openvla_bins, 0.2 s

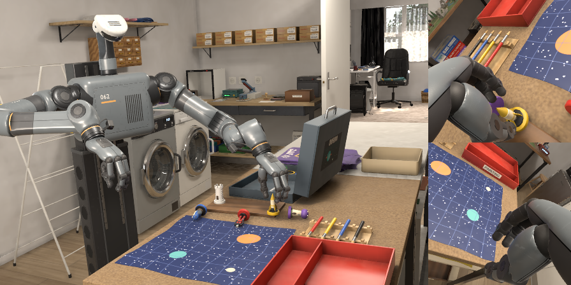R -275 116 1350, 6 98 18, 74 8 -66, 34, tips 17 21 124, 26 72 125, 6 72 125, -13 40 67. L 185 169 1530, 6 98 19, -60 -12 79, 41, tips 17 -18 124, 26 -75 124, 6 -76 124, -13 -41 66. Base. Camera 546, -5 -98 -19

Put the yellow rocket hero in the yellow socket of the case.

128 128 128 128 128 128 91 128 128 128 128 128 128 128 128 128 128 128 128 128 139 131 128 128 128 86 128 126 128 128 130 128 128 130 128 128 128 128 128 128 128
